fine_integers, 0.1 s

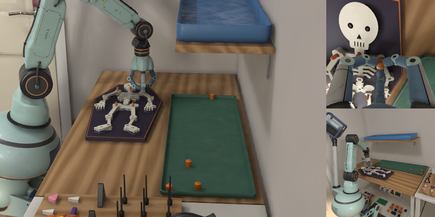R 374 129 37, 0 1 -100, 94 -35 0, 12, tips 0 -14 131, 12 7 131, -13 7 131. Base. Camera 561 -1755 745, -5 92 -38, 100 6 1
37446,12897,3726,-25796,-17851,-140,1241,0,-1420,13126,1200,675,13102,-1311,652,13115,0,0,0

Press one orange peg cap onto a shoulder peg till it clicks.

37538,12914,4129,-25791,-17847,-160,0,0,-253,12366,-381,-250,11857,390,-177,11883,-8,-2,0
